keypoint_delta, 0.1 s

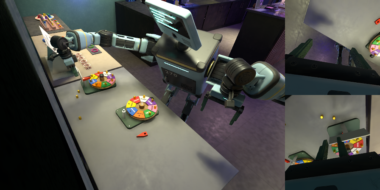R -398 573 853, 19 98 6, -41 2 91, 26. L 330 475 442, 0 100 0, -80 0 60, 110. Base. Camera 740, 3 65 76, 100 -5 0

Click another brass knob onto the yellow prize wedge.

R480541502502499501508497503 L500500500 B500500500
